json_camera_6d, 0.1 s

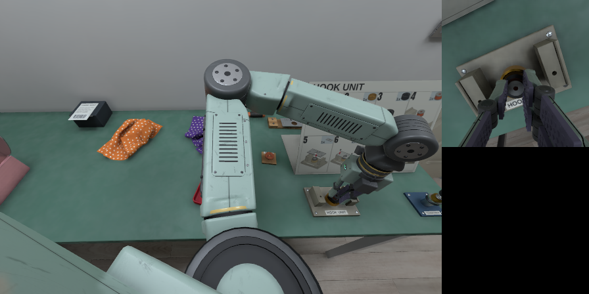R 355 141 516, 0 65 76, 93 29 -24, 17. Base. Head 22 50. Camera 1325, 0 -64 -77
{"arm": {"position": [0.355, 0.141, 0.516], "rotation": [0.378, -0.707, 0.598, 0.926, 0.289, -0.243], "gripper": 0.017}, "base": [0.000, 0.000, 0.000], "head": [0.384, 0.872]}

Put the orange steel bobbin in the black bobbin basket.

{"arm": {"position": [0.355, 0.141, 0.516], "rotation": [0.378, -0.707, 0.598, 0.926, 0.289, -0.243], "gripper": 0.028}, "base": [0.000, 0.000, 0.000], "head": [0.383, 0.872]}
